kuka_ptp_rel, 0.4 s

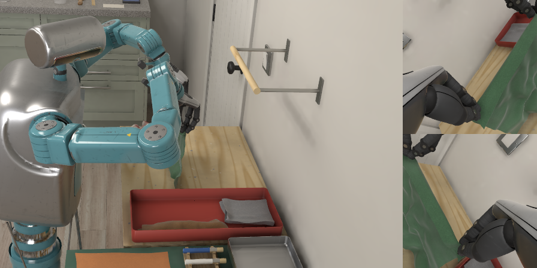R joints 112 28 -75 116 73 -87 62, 482 -32 227, 0 0 -100, 90 43 0, 0, tips 14 37 125, 19 49 125, 4 48 126. L joints 122 58 -86 127 82 -77 53, 474 187 218, -1 0 -100, -95 31 1, 0, tips 13 -40 125, 19 -46 124, 5 -50 126. Torso joints 217. Base. Camera 238 -1571 1019, 17 87 -46, 99 -15 8

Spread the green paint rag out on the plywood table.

R: PTP_REL {A1 -3.06, A2 -0.33, A3 -1.99, A4 -4.36, A5 -3.49, A6 3.49, A7 -3.79}
L: PTP_REL {A1 -2.69, A2 -1.66, A3 -3.72, A4 -4.45, A5 -4.10, A6 4.52, A7 -2.07}
